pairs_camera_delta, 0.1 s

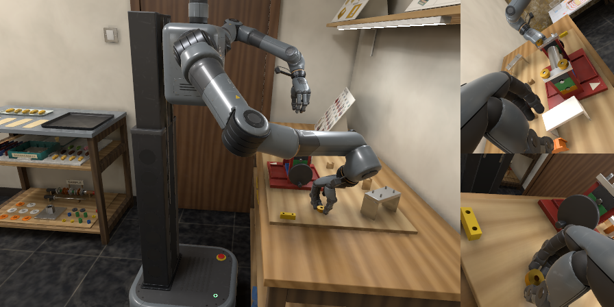R 291 172 961, -3 93 38, -45 -35 82, 19, tips 16 28 123, 25 64 124, 6 63 124, -13 40 63. L 298 -201 1347, -4 93 37, -21 -37 91, 35, tips 17 -21 123, 26 -72 124, 6 -72 124, -13 -40 67. Base. Camera 1283, 4 -93 -37

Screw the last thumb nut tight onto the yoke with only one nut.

R: position x=+1 y=-12 z=-5 rotation rx=+0.0 ry=+0.0 rz=-0.1 grip=-15 thumb thumb_x=+5 thumb_y=+30 thumb_z=-12 index index_x=-1 index_y=-16 index_z=-5 middle middle_x=+0 middle_y=-15 middle_z=-6 ring ring_x=+0 ring_y=+0 ring_z=-3 | L: position x=+0 y=+0 z=+0 grip=+1 thumb thumb_x=+0 thumb_y=+0 thumb_z=+0 index index_x=+0 index_y=+1 index_z=+0 middle middle_x=+0 middle_y=+0 middle_z=+0 ring ring_x=+0 ring_y=+0 ring_z=+0 | base forward=+0 left=+0 turn_left=+0.0
